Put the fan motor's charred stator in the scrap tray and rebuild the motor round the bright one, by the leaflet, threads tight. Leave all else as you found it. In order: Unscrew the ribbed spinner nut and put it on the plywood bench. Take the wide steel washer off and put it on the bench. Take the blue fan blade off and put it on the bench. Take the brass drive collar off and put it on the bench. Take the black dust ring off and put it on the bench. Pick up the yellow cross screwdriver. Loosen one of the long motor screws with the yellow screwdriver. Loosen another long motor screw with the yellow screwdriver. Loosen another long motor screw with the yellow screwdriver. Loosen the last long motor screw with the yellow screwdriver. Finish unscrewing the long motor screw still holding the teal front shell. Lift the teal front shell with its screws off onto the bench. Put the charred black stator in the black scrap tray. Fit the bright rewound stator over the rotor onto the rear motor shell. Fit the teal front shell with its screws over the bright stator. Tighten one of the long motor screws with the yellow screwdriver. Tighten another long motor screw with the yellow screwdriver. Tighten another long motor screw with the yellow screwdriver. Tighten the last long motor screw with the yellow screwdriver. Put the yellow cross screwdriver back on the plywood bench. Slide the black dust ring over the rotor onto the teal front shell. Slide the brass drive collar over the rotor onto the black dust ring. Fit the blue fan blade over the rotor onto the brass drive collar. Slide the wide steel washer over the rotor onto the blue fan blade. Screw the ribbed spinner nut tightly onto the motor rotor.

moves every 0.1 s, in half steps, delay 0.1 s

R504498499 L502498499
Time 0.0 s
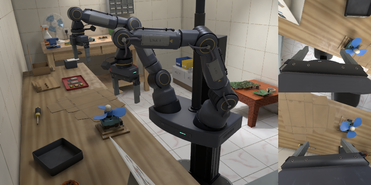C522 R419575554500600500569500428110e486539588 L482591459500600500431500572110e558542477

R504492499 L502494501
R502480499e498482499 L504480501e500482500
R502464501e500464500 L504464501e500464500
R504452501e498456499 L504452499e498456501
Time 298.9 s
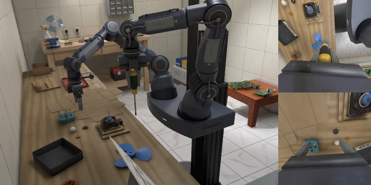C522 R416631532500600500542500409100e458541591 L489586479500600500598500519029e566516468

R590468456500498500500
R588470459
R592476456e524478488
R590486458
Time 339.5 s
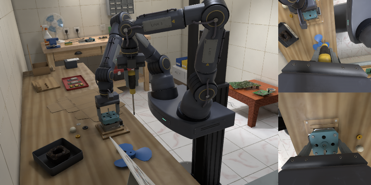C522 R454642514500600500410500456084e474530568 L487586480500600500599500516029e564516467

hold
hold
R501498502
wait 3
R502504501
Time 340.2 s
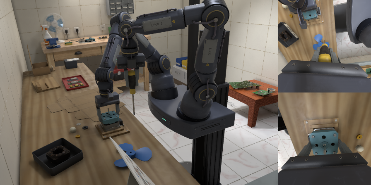C522 R454642514500600500410500456084e474530568 L487586480500600500599500516029e564516467

R502508501
R502510501
R499508498
R501510502
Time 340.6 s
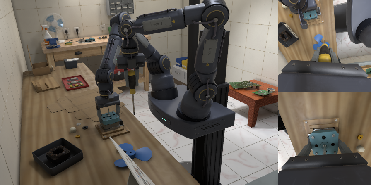C522 R454644514499600500410499456084e474530567 L488586480500600500599500516029e564516467

hold
hold
hold
hold
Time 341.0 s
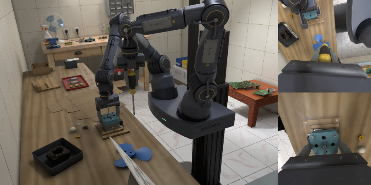C522 R454645514500600500410500456084e473531566 L487586480500600500599500516029e564516467

R502496501
R502494501500500500512
hold
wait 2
R500496500
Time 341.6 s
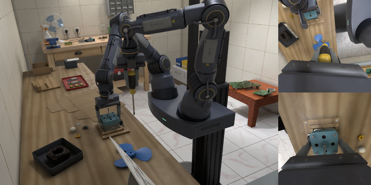C522 R454644514500600500410500456096e474531567 L487586480500600500599500516029e564516467

R500486500
R502474501
R502470501
R502472499
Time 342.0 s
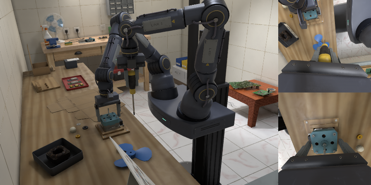C522 R454641514500600500410500456096e475529568 L487586480500600500599500516029e564516467

R500482500
hold
hold
R502498501500500500462
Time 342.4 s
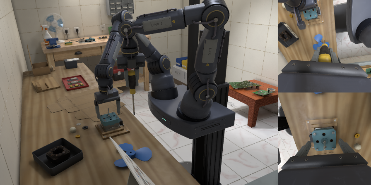C522 R454638514500600500410500456096e476528569 L487586480500600500599500516029e564516467

R502498501
hold
hold
hold
hold
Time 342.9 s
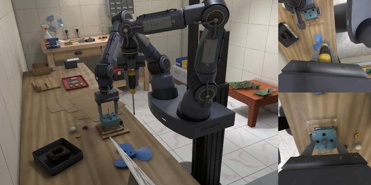C522 R454638514500600500410500456063e476528569 L487586480500600500599500516029e564516467

R501500502
R501504502
R501510502
R502512501
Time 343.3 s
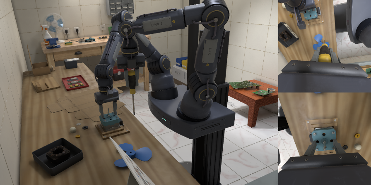C522 R454639514500600500410500456058e476529569 L487586480500600500599500516029e564516467

R502512501
R502512499
R501514502
hold
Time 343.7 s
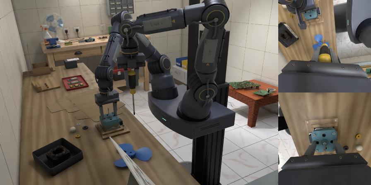C522 R454640514500600500410500456058e475529568 L488586480500600500599500516029e564516467

hold
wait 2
R501502502
R501484502
R502450501
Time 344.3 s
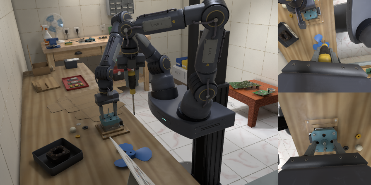C522 R453639514500600501410501456058e476529569 L487586480500600500599500516029e564516467

R502420501496498501500 L503496503500498500500
R496422509486496495500 L502500506500488500500
R488446518476496486540 L497502511500472500500
R479476530459494478540 L488508518500444500500
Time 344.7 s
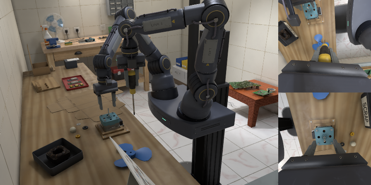C522 R453625515503600494411500454058e480525576 L487586480500600500597500523029e564516467

R473500538447490470540e461526605 L482510525500420500500
R470510543442490467540e447546605 L479512530500402500500
R468510543440490466540 L477514533500390500500
R470506543442490466540 L477514533500388500500
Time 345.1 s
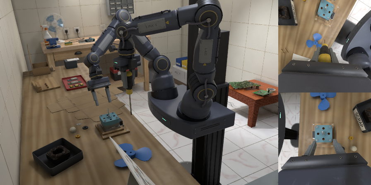C522 R446625524529584453415501448058e470532602 L482589486500600500557500582029e557516468

R468506545441490464540 L479514532500388500500
R469504547441490462540 L479516532500386500500
R469502549442490461540 L477516533500386500500
R468502552444490461527 L477514533500384500500
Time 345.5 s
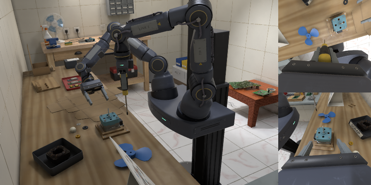C522 R439626534552545427419500442097e457554618 L477593494500600500476500597029e550516472

R469502549449490462500e454630537 L479514532501388502500
R477502539459492469500e467610523 L479514532501386502500
R488500524474494480500e480574509 L479514530502386501500
R497498511487496489500 L479514530502384501500
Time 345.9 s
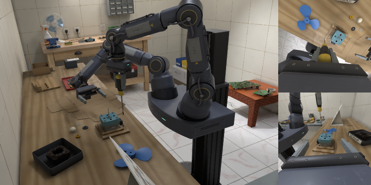C522 R433626542562509422422499437110e450575623 L472596501500600500412500547029e544516477

L479514530500386500500
L479514530500388500500
L479516530500386500500
L484514525500386500500
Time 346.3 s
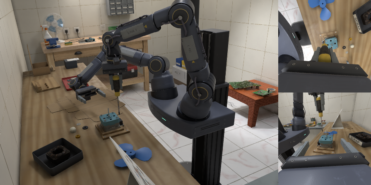C522 R433626543563507423422500437110e450577623 L467599507500600500403500476029e539516483

L489510519500388500500
L496506509501410502500
L501504502501436502500
L503502497500464500500
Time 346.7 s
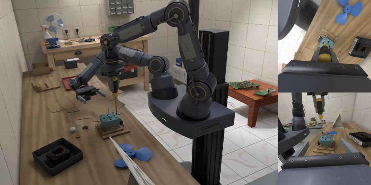C522 R433626543563507423422500437110e450577623 L464602510500600500449500414029e536516492

hold
hold
hold
hold
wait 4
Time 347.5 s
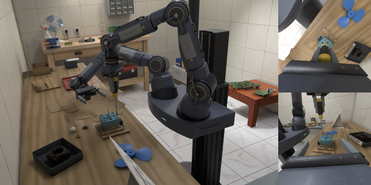C522 R433626543563507423422500437110e450577623 L464602510500600500453500412029e536516492

hold
hold
R503498497 L505498497
R503498495
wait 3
L502504499
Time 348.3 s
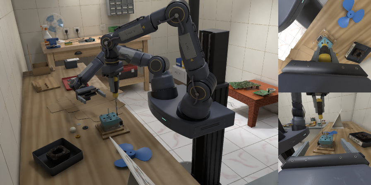C522 R433626542563507423422500437110e450577623 L465602510500600500453500412029e536516492

L501510498
L501512498
L501512498500508500500
L503506497500550500500
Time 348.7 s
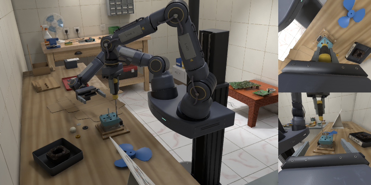C522 R433626542563507423422500437110e450577623 L464604510500600500451500413029e535516492

L503506497500594500500
L503506497500616500500
L501504498500618500500
L501504498500620500500
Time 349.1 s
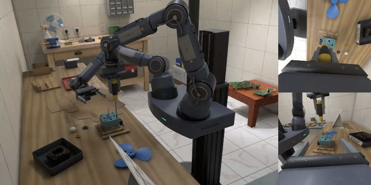C522 R433626542563507423422500437110e449577623 L464604509499600500404499471029e534517487

L501504498499624498500
L501504498500624500500
L502504499500622500500
L502504499500620500500
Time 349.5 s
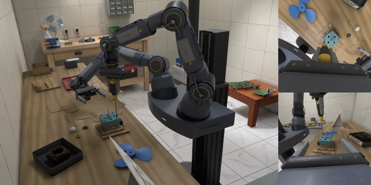C522 R433626542563507423422500437110e449577623 L464604509499600500418499558029e532519481

L502504501499622498500
L502504501499622498500
L502504501500620500500
L504504499500620500500
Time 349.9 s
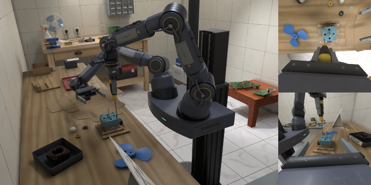C522 R433626542563507423422500437110e450577623 L463604510500600500483500598029e531520477

L504504501500622500500
L504504501500624500500
L504504501499620498500e484520469
L504504499499622498500
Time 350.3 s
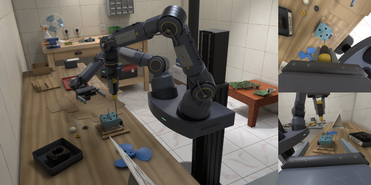C522 R433626542563507423422500437110e450577623 L464604510499600499574501567029e528524471

L506504498501622498500
L506504498502622499500
L506504498500622500500
L506504498500622500500
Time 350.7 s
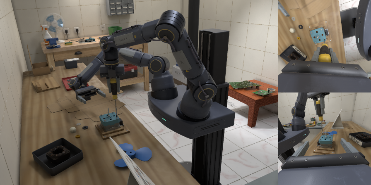C522 R433626542563507423422500437110e450577623 L464604510500600500599500485029e526527465

L506504498500624500500
L505504497500624500500
L505504497499620498500
L505504497499620498500
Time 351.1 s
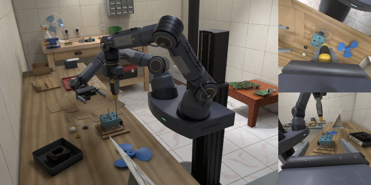C522 R433626542563507423422500437110e450577623 L464604510499600500549500413029e523531460

L505504497500622500500e479532468
L505504495502622499500
L503504495501616498500
L503504497499574498500
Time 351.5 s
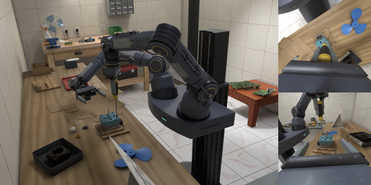C522 R433626542563507423422500437110e450577623 L464604510499600500464500407029e520537454

hold
hold
hold
L503492497
L503482497501492498500
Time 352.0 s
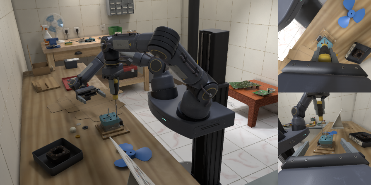C522 R433626542563507423422500437110e450577623 L465604510499600500454499411029e519538454

L504484499500450500500
L502494501500406500500
L502498501500384500500
L502498499500382500500
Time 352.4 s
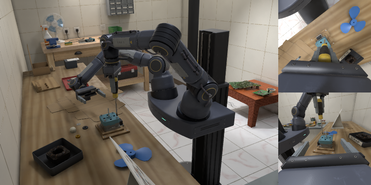C522 R433626542563507423422500437110e450577623 L465602510500600500499500400029e522533457

L502498499500380500500
L502498501500380500500
L502498501498382501500e510484522
L502498499498378501500
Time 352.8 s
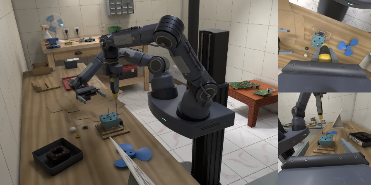C522 R433626542563507423422500437110e450577623 L465602510500600500577500436029e525528463

L499498498500378500500
L499498498501380502500
L502500499500378500500
L502500499500380500500
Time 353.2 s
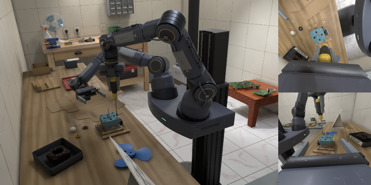C522 R433626542563507423422500437110e450577623 L464602510500600500600500510029e527526467

L501498498500380500500
L501498498500380500500
L501498498500380500500
L501498498500380500500
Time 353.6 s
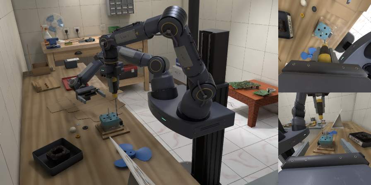C522 R433626542563507423422500437110e450577623 L464603510500600500544500590029e530522474

L503498497501382502500
L503500497501380502500
L503500497500380500500
L504498499500380500500
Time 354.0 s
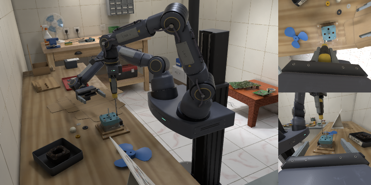C522 R433626542563507423422500437110e450577623 L464603509500600500458500591029e532520479

L504498499500380500500e505494517
L504500499500380500500
L504500499500380500500
L504498499501378502500
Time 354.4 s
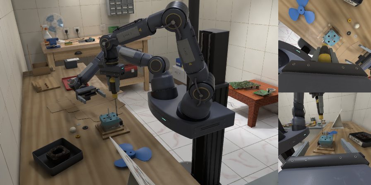C522 R433626542563507423422500437110e450577623 L464603509500600500403500524029e533518483

L504498499501378502500
L504498499500380500500
L504500499500380500500
L504500501500388500500
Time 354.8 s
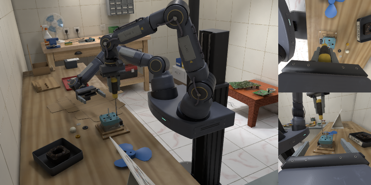C522 R433626542563507423422500437110e450577623 L464603509500600500421500439029e535517489

L504508501500430500500
L502514499500484500500
L501510498500544500500
L503504497500594500500
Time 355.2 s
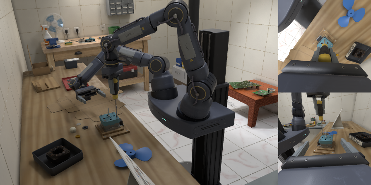C522 R433626542563507423422500437110e450577623 L464604510500600500448500415029e535517491

L503504497500618500500
L501504498500622500500
L501504498500626500500
L501504498502624499500
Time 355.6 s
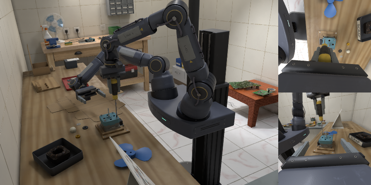C522 R433626542563507423422500437110e450577623 L464604509500600499401500483029e533518485

L502504499502622499500
L502504499500622500500
L502504501500624500500
L502504499500624500500
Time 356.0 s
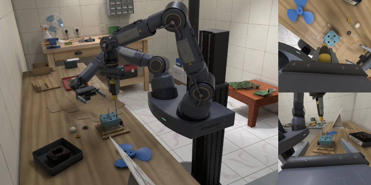C522 R433626542563507423422500437110e450577623 L464604509499600500424500565029e532519480

L504504499499626498500e483514467
L504504499499624498500
L504504499499620498500
L504504499499624498500
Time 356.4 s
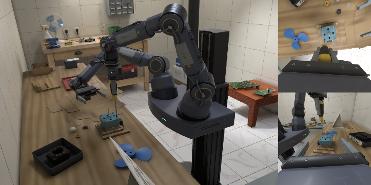C522 R433626542563507423422500437110e450577623 L464604510499600500504500600029e529522474

L506504498499624498500
L506504498499622498500
L506504498499622498500
L506504498499624498500
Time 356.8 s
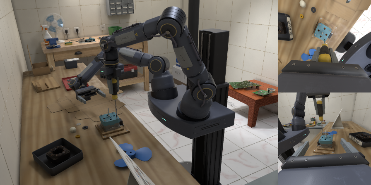C522 R433626542563507423422500437110e450577623 L464605510499600500574501567029e528524470

L506504498500622500500
L506504498500622500500
L505504497499624498500
L505504497499624498500e479528468
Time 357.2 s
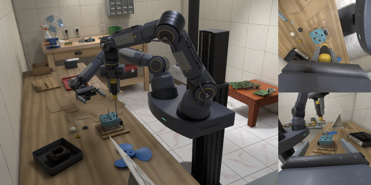C522 R433626542563507423422500437110e450577623 L464605510499600500596501473029e525528464

L505504497500624500500
L505504497500624500500
L503504497500622500500
L503504497500624500500
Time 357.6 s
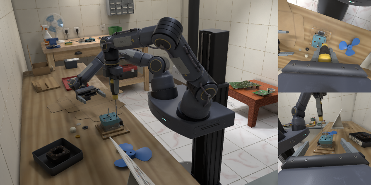C522 R433626542563507423422500437110e450577623 L464605510500600500539500408029e522533458

L503504495500622500500
L503504495500616500500
L503504497500572500500
L501504498500528500500
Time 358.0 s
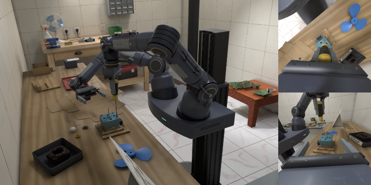C522 R433626542563507423422500437110e450577623 L464605510500600500459499409029e519538454

hold
hold
L504492499
L504482499500494500500
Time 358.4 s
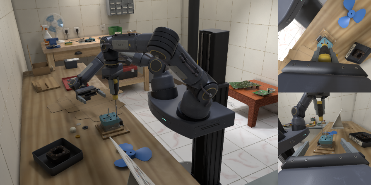C522 R433626542563507423422500437110e450577623 L464605510500600500454500411029e519538454

L504482499500452500500e508490506
L502492499500406500500e512482513
L502498499501382502500e516476521
L502498499500382500500
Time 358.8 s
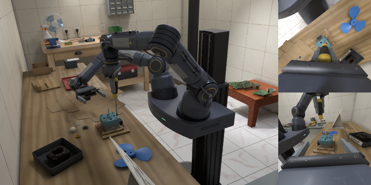C522 R433626542563507423422500437110e450577623 L464602510500600500488500401029e520536455

L502498499500380500500
L502498499500378500500
L502498499501380502500
L502498499500380500500
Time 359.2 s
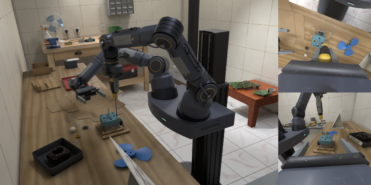C522 R433626542563507423422500437110e450577623 L464602510500600500577500437029e525529462

L502500499500382500500
L500498500500378500500
L502498499500378500500
L502498499500378500500
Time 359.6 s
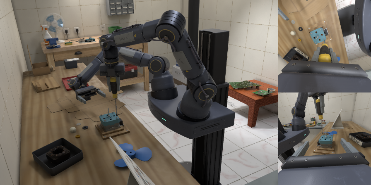C522 R433626542563507423422500437110e450577623 L464603510500600500598500520029e528525468

L501500498500378500500
L501500498500380500500
L502498499500378500500e507490519
L504498499500380500500
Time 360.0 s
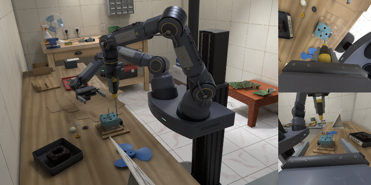C522 R433626542563507423422500437110e450577623 L464603510500600500546500589029e530522473

L503498497500378500500
L503500497500378500500
L503498497500380500500
L504498499500378500500
